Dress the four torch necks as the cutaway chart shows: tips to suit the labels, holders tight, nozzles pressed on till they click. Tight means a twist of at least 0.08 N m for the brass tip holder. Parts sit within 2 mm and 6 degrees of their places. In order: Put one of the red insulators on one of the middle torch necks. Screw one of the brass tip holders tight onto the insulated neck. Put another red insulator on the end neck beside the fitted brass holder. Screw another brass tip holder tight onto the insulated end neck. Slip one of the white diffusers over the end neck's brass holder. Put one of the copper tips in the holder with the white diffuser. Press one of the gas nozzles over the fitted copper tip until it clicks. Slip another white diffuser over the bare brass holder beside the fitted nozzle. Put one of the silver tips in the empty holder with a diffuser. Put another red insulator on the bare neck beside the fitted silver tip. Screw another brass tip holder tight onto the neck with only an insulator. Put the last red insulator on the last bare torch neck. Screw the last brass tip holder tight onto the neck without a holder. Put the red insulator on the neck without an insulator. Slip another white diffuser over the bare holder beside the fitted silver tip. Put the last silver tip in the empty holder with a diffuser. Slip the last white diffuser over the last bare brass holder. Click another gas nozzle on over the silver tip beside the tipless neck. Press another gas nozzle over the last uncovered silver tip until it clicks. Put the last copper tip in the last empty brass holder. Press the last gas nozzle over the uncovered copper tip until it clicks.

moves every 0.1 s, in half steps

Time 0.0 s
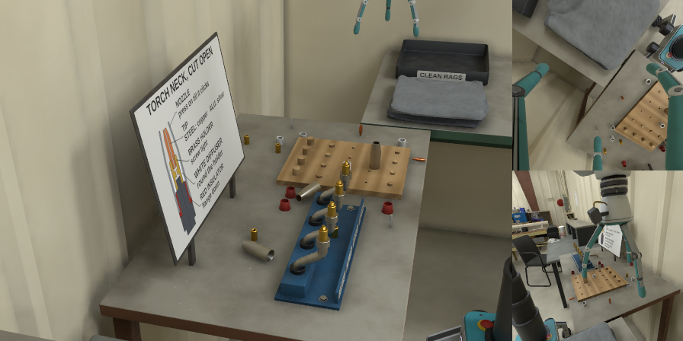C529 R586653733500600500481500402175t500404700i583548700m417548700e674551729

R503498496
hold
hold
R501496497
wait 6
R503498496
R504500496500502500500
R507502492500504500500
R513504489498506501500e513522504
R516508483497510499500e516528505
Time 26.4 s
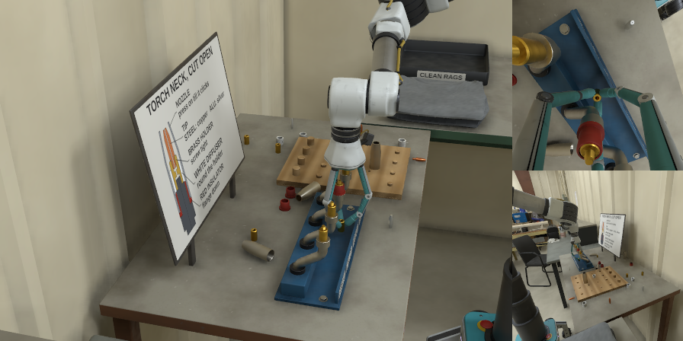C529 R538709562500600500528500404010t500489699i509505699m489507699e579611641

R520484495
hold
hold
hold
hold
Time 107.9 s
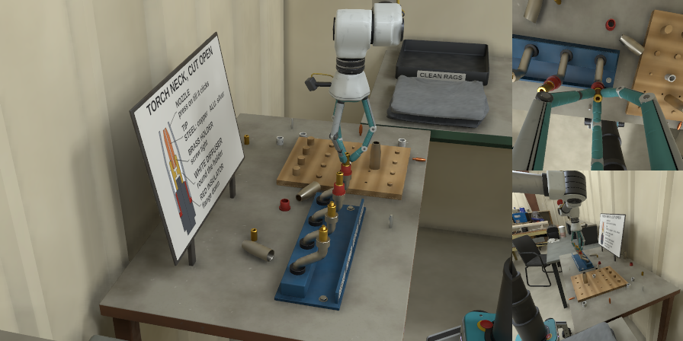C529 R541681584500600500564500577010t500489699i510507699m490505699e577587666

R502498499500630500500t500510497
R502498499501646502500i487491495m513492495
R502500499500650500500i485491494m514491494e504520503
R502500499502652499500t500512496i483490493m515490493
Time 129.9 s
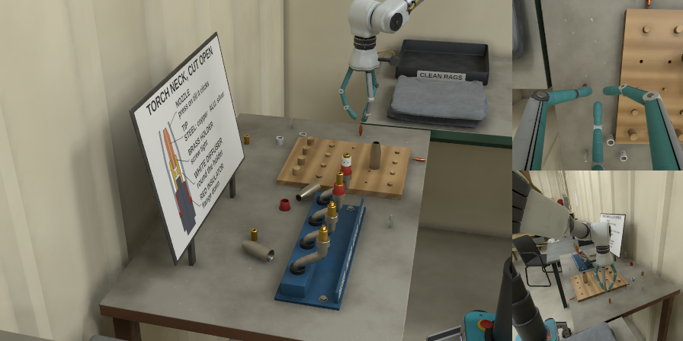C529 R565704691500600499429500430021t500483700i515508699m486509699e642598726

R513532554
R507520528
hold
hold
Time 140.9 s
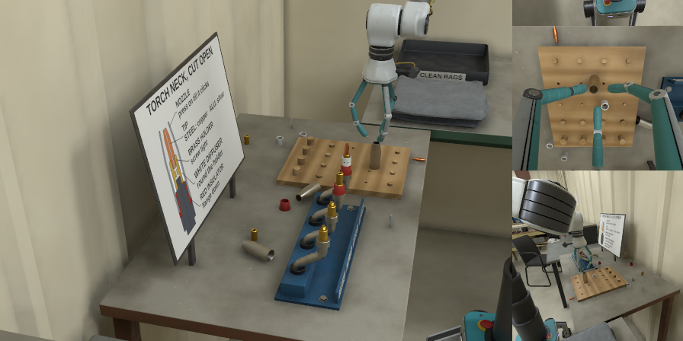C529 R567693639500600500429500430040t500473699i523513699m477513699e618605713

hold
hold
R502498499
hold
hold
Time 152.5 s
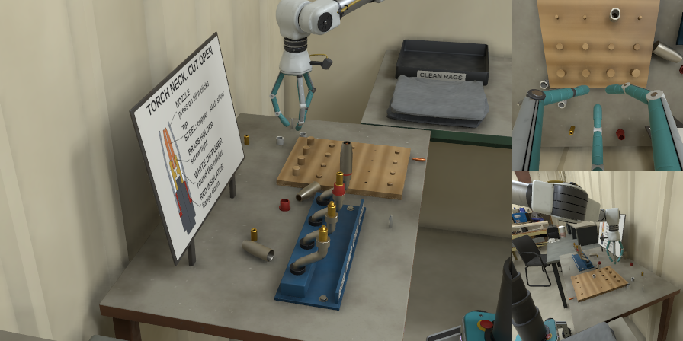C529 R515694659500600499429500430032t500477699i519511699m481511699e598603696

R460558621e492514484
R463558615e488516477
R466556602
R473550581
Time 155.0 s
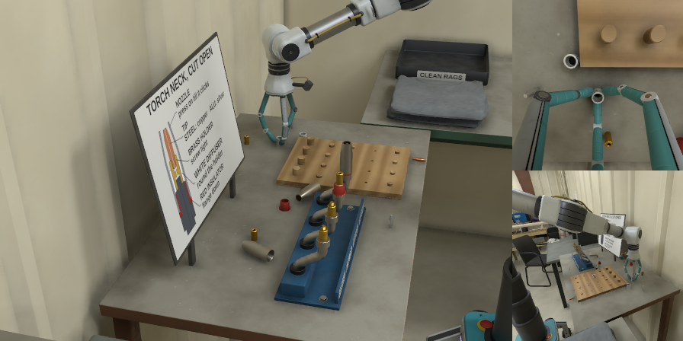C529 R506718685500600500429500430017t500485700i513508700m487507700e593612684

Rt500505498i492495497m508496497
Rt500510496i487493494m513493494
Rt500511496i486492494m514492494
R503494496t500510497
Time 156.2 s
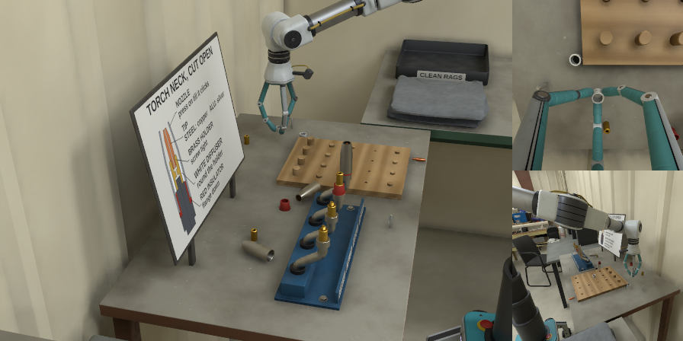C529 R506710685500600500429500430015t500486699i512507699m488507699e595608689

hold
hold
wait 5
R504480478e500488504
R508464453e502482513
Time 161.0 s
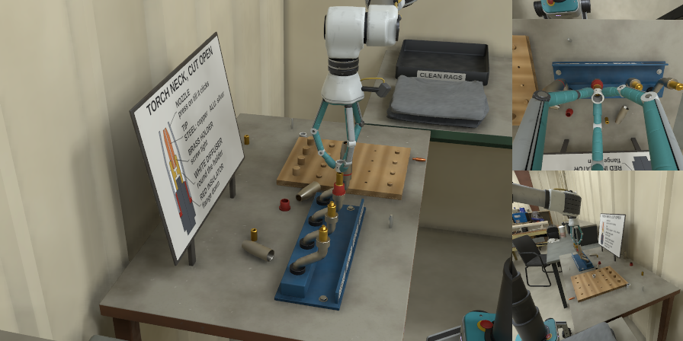C529 R535674563500600497428498430015t500486699i512507699m488507699e576601647

R501506497
R501506497
R501506497
R501506497
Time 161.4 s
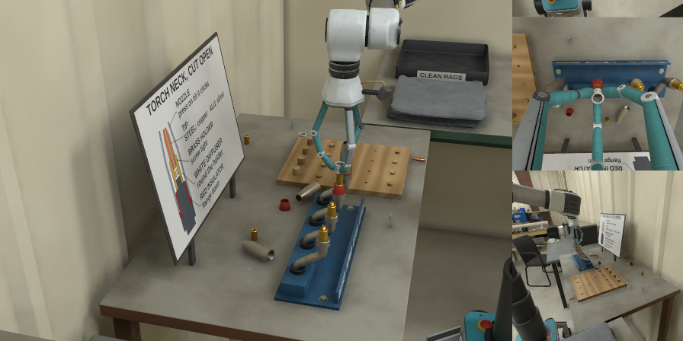C529 R535675563499600498428498430015t500486699i512507699m488507699e576601647

R503506496
R503508496
R503510496
R502512499
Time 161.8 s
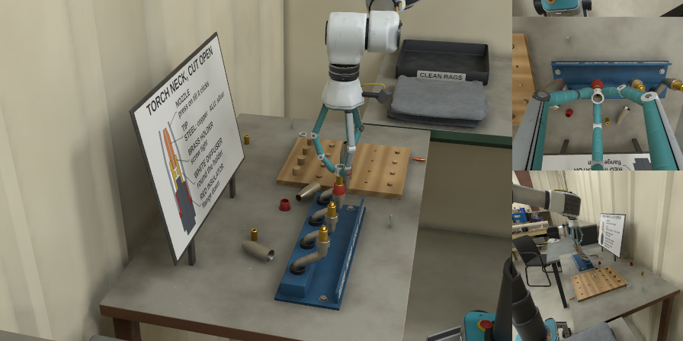C529 R535677562499600498428498430015t500486699i512507699m488507699e576602646

R502512499
R502514499
R501514497
R501514497i487491495
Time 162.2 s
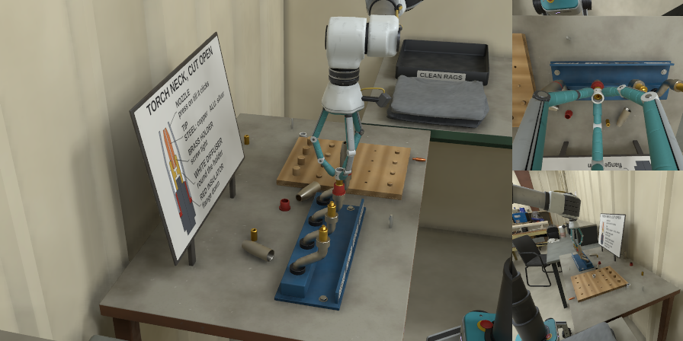C529 R535679563499600498428499430015t500486699i512507699m488507699e576603646

R501514497
R501514497
R504514498
R504510498
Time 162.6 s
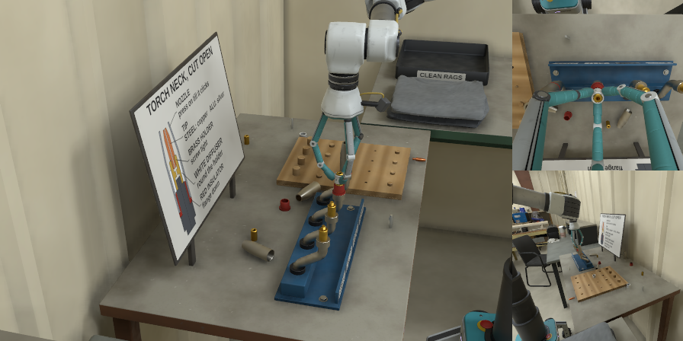C529 R535681563499600499428499430015t500486699i513507699m488507699e577605646

R504506498
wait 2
Rt500507498i489494496m510494496
Rt500502500i496498499m503498499
Rt500499500i501500500m499500500
Rt500499500i501500500m499501500
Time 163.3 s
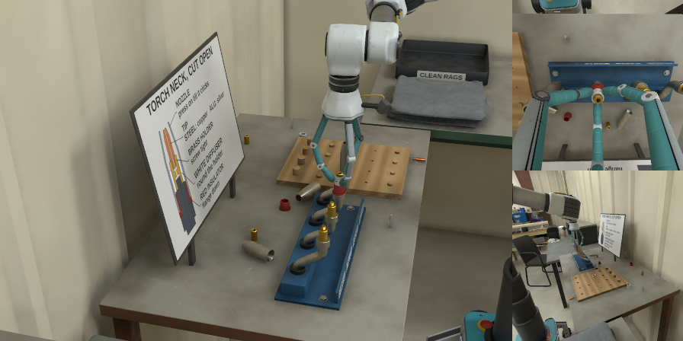C529 R535682563499600498428498430018t500485699i514508699m487508699e577605646

Rt500498500i502501500m499501500
Rt500498500i502501500m498501500
R501498497t500494500i505503500m495503500
Rm495503500
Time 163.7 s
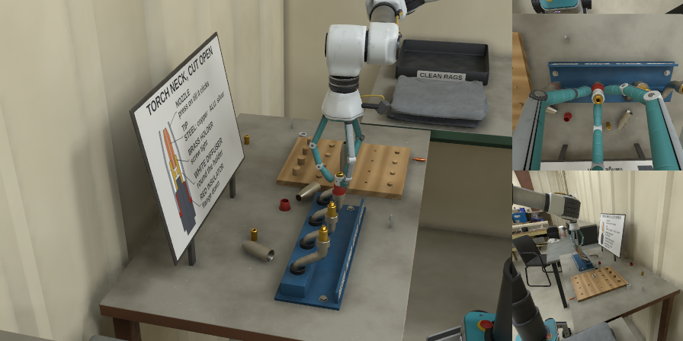C529 R535682563499600498428498430027t500480699i518510699m483510699e577605646

Ri503502500
hold
Rt500499500
R501494497
R501488497
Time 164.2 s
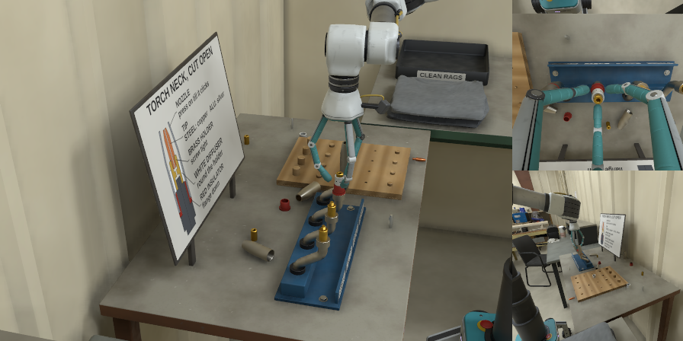C529 R535682563499600498428498430032t500477699i520511700m481511699e577605646

R501468497
R504446498t500501500i497499500m502499500e491468504
R509436500t500504500i496498500m504498500
R517440503
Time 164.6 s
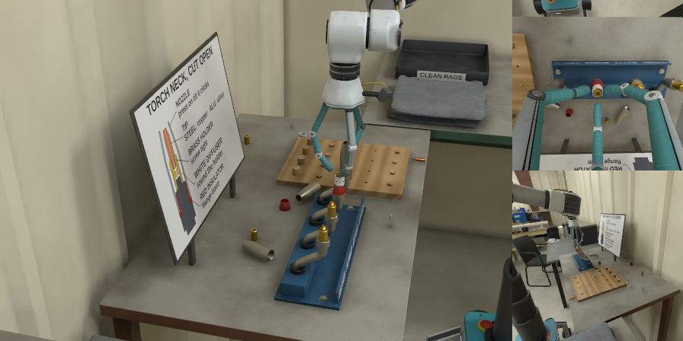C529 R535675563499600498428498430026t500480699i517509699m483510699e576601647

R537464511t500499500i499500500m500499500
R556492519502500499500t500503499i494497498m505497498
R579522528t500501500i499500500m501500500
R595546533t500502500i497498499m503499499
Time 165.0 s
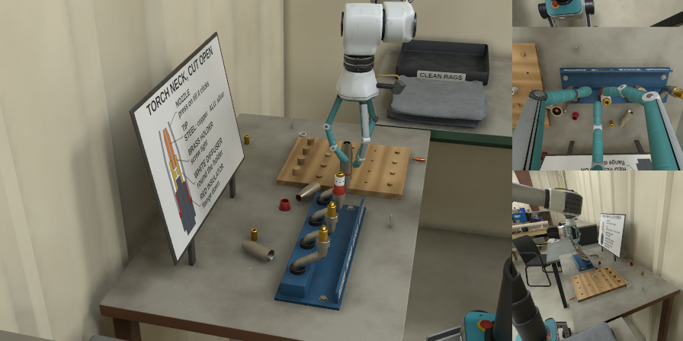C529 R544674566499600499428498430020t500482699i513508699m486508699e576601652

R606566537t500505499i493496498m507496498
R606580537502500499500t500499500i501500500m499500500
R599594533t500499501i505502502m496502502
R585606527e535558534
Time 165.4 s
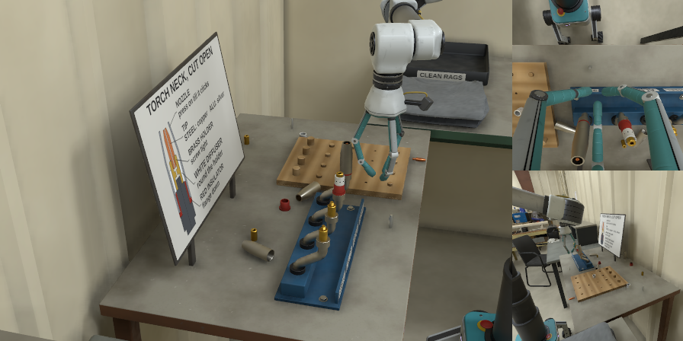C529 R560687572499600499428499430021t500482699i514508699m486508699e581610661

R565614519
R542612512502500499500
R525598505
R512576501
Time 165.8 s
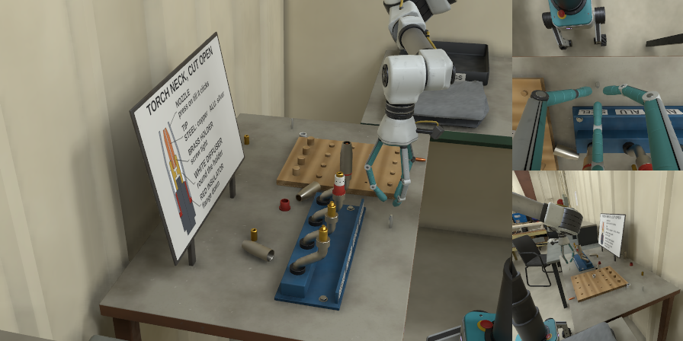C529 R566704574500600500428500430022t500482699i515508700m485509700e586618663

R506546499
R504524498
hold
hold
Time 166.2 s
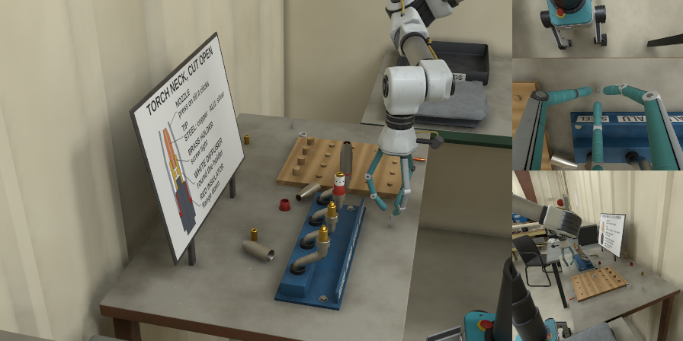C529 R567708574500600500428500430022t500482699i515508700m485509700e588621662

hold
hold
R501518497
R501536497t500502500i498499500m502499500
R501550497t500504499i494497498m505497498
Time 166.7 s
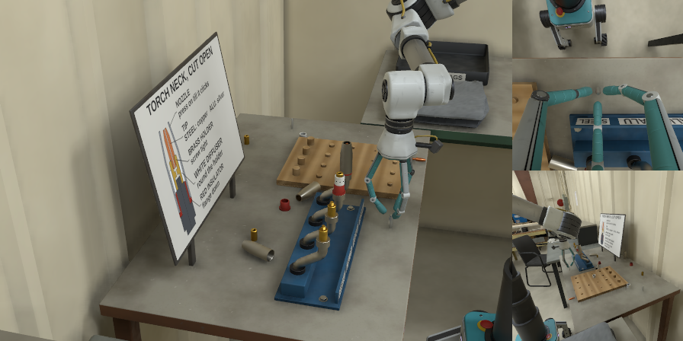C529 R567711574500600500428500430020t500484699i514508700m486508700e588622662

R501546497t500502500i498499500m501499500
R501532497
hold
hold
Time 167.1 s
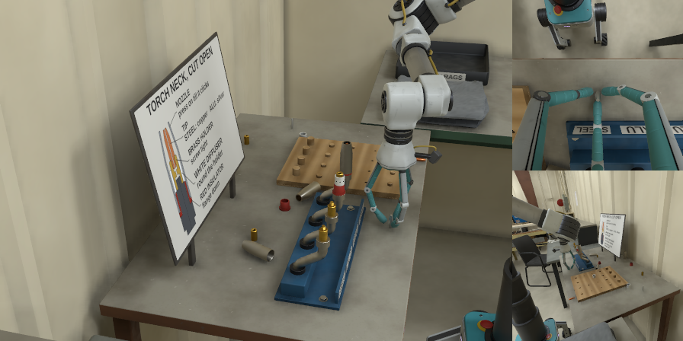C529 R567717574500600500428500430017t500485699i513507700m487508699e590625661

Rt500502500i497499500m502499500
Rt500505500i495497500m504498500
Ri495497500m504498500
Rt500505500i495497500m504498500
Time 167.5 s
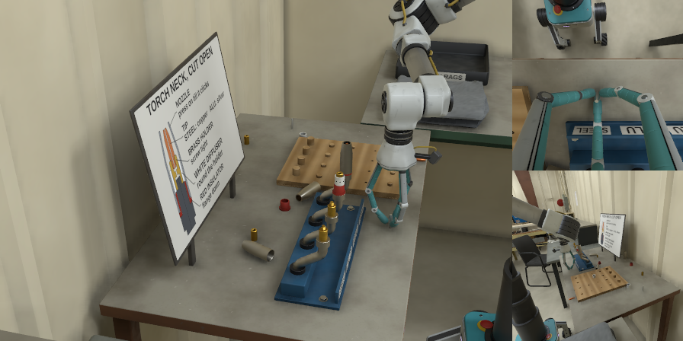C529 R567717574500600500428500430009t500489699i508505700m490506700e590625661

Rt500505500i495497500m504497500
Rt500501500i497498499m503499499
Rt500505498i492495496m508495497
Rt500509496i487492493m513493494
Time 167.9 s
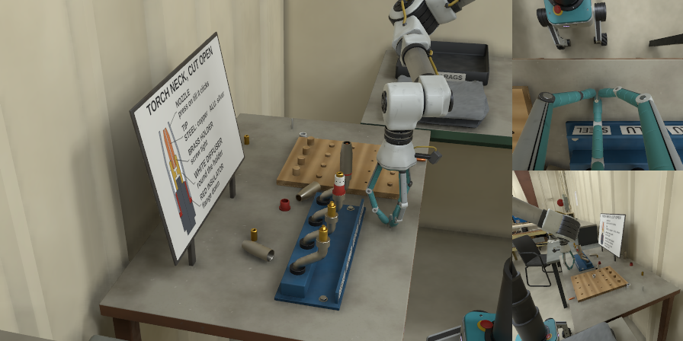C529 R567717574500600500428500430006t500490700i507504700m491505700e590625661

Rt500511495i485492493m514492493
R501486497m514492494
R501470497i486493494m513492494
R501452497e487474509
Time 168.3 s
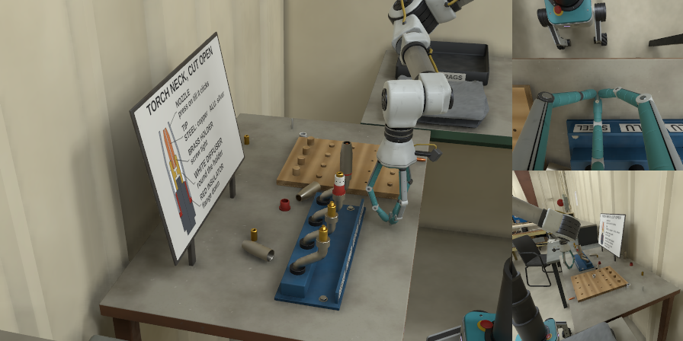C529 R567714574500600500428500430005t500491699i506504699m492505699e590625661

R502446499
R502456499t500506498i491494496m509494496
hold
R503488496
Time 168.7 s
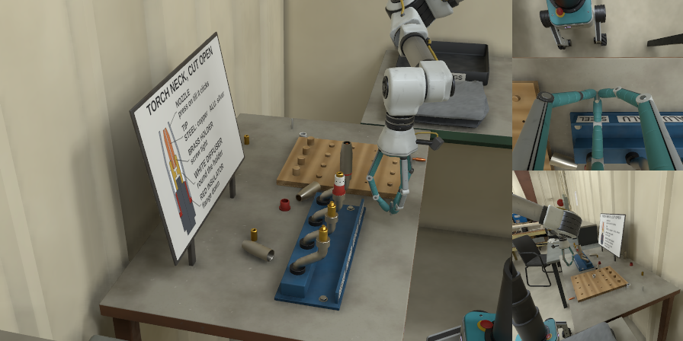C529 R567708574500600500428500430005t500491699i507504699m491505699e588621662

Ri490495496
hold
hold
R494470496
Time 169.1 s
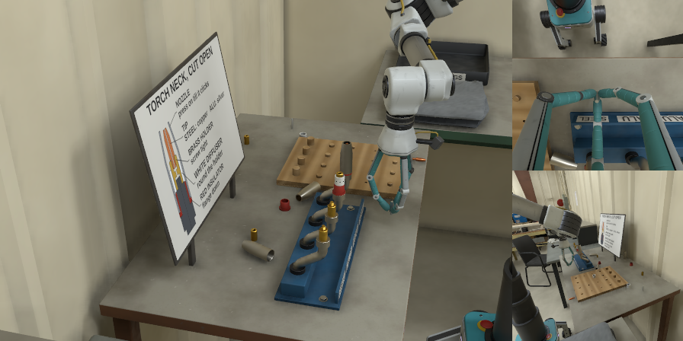C529 R567708574500600500428500430005t500491699i507504699m491505699e588621662

R484442495
R470406488
R459384485503500501500
R447370479
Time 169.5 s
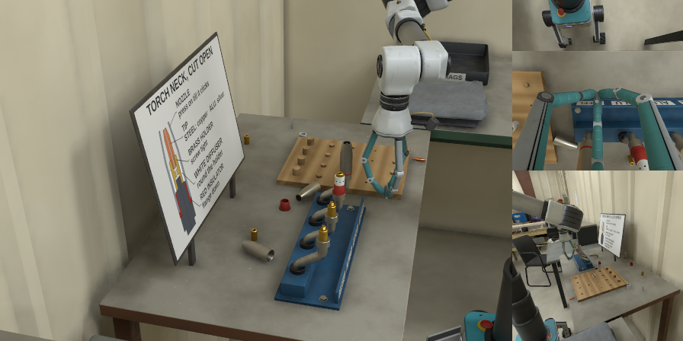C529 R562694573499600500428500430005t500491699i507504699m491505699e585616662

R435366477e460420478
R421372472501500502500
R412382468501498502500
R406412460
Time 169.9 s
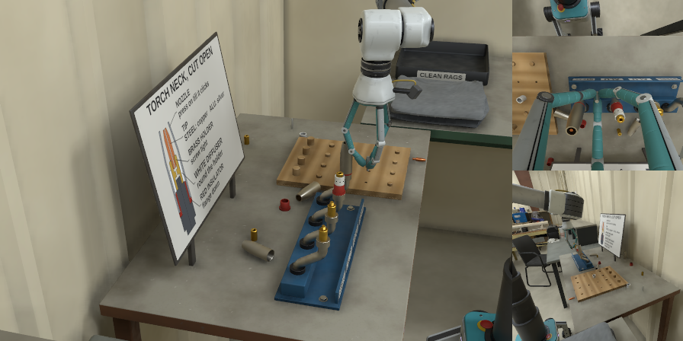C529 R549675569498600501429500430005t500491699i507504699m491505699e578604657

R405444454503500501500
R419480455501500502500
R440504465
R464512478
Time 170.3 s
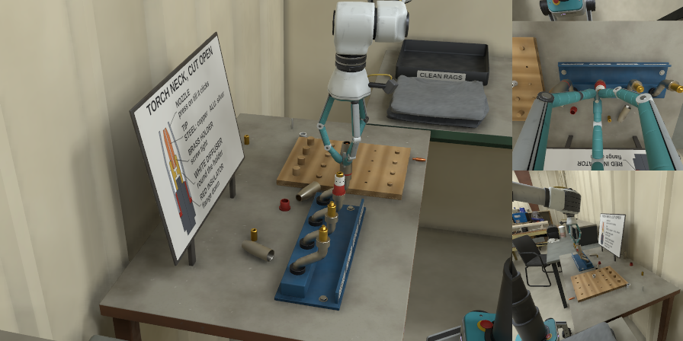C529 R537671563499600502429500430005t500491699i507504699m491505699e575599647

hold
R496504496501500502500
R501500497501500502500
hold
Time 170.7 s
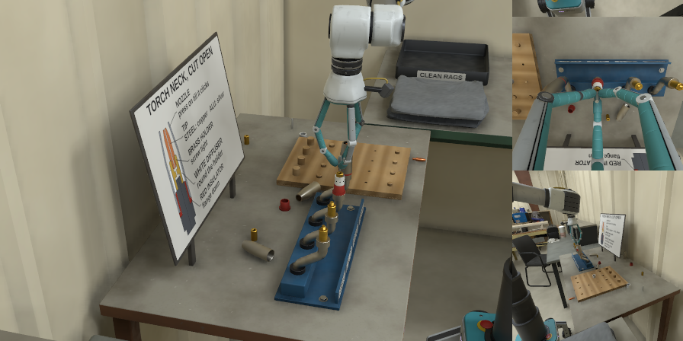C529 R535672562498600502429500430005t500491699i507504699m491505699e575599645

hold
hold
R503502496499500503500
R503504496
R504506498
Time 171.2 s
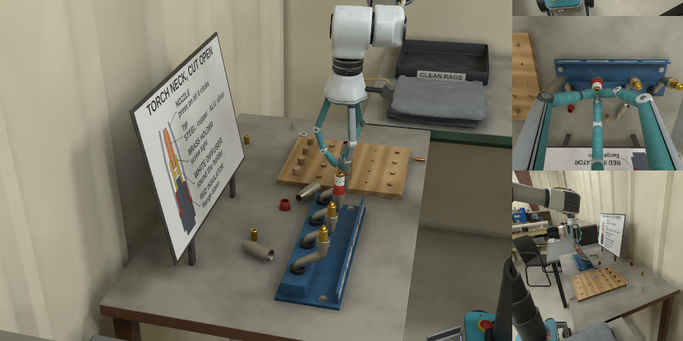C529 R535673562497600501429499430005t500491699i507504699m491505699e575599645

R502506499
R502506499
R501506497
R501506497
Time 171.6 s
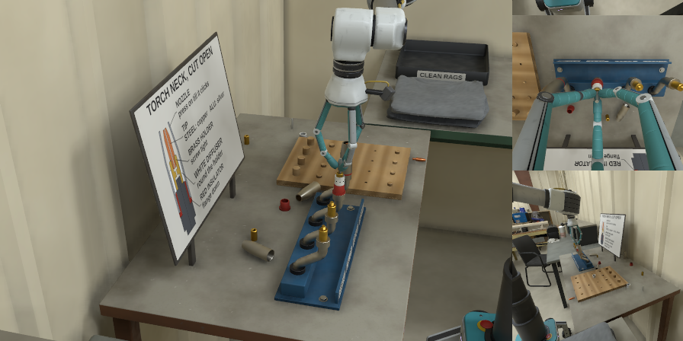C529 R535674562497600501429499430005t500491699i507504699m491505699e575600645

R501506497
R501506497
R503508496
R503508496i491494496
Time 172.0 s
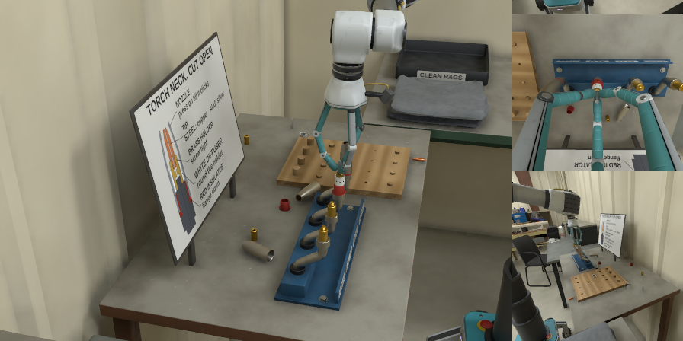C529 R535675562497600501429499430005t500491699i507504699m491505699e575601645

R503508496
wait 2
R502500499t500505499i493496497m507496498
R502498499t500502499i498499499m502499499
R502496499t500499500i501500500m499500500
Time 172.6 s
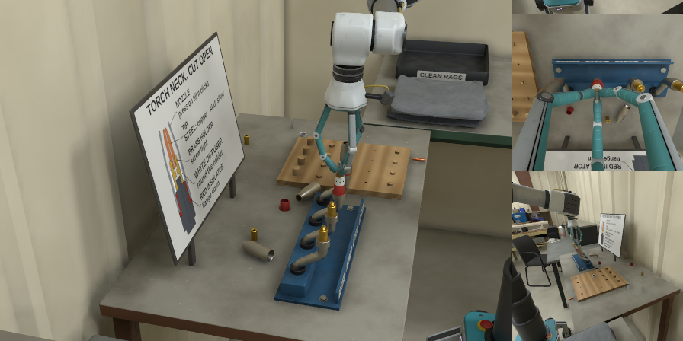C529 R535676562497600501429498430007t500490699i508504700m491505699e576601645

R501490497t500499500i501500500m499501500
R501468497t500498500i501501500m499501500
R499448498t500498500i502501500m498501500
R486446503500494500500t500495500i506503500m496502500
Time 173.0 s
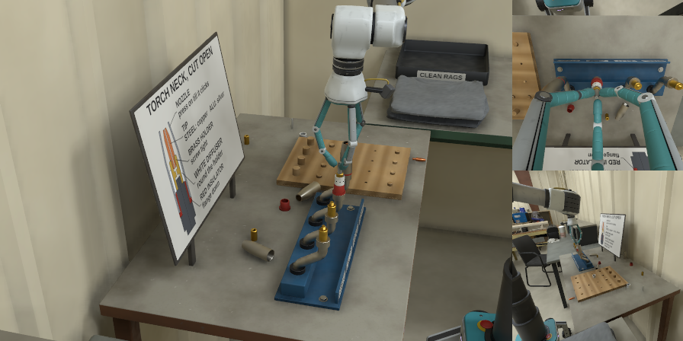C529 R535671562497600501429498430012t500487699i510505700m489507699e575600645

R467462510502488499500t500497500i504503500m498501500
R442492522501478497500t500493500i507505500m494503500
R424520536501470497500t500492501i508505500m493504500e497490495
R418548559501462497500e503502510
